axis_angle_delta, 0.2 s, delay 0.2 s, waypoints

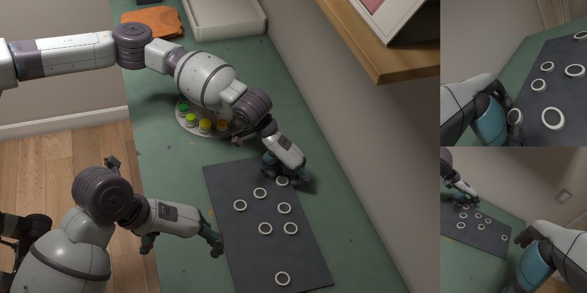R 681 -306 227, 0 0 -100, 100 0 0, 119, tips 21 -14 152, 30 130 154, 6 130 155. L 966 17 14, 2 0 -100, -87 50 -2, 26, tips 24 -26 134, 25 -91 135, 9 -54 93. Base. Camera 732 -805 1088, 4 67 -74, 100 -6 0

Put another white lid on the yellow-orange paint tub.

right position: 0.0 0.0 0.0; thumb: 0.0 0.0 0.0; index: 0.0 0.0 0.0
left position: 0.0 0.0 -1.2; rotation: -0.44 -0.70 0.57 0.6; gripper: 2.6; thumb: 0.0 0.1 0.1; middle: 0.0 0.0 0.0
base: 0.0 0.0 0.0
